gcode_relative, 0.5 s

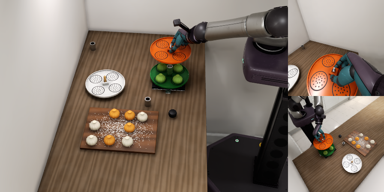R 465 49 187, 51 9 -86, 15 -99 -1, 13, tips 15 26 124, 15 63 125, 7 45 63, -10 43 56, -22 42 51. Base. Camera 235 1464 1309, 17 -69 -71, -97 -24 0

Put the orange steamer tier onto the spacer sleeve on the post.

G91 G1 X0.0 Y0.6 Z-62.8 A0.0 B0.0 C0.0 S0.0
M100 (thumb) 0.5 1.4 -0.8
M100 (index) 0.1 0.9 0.5
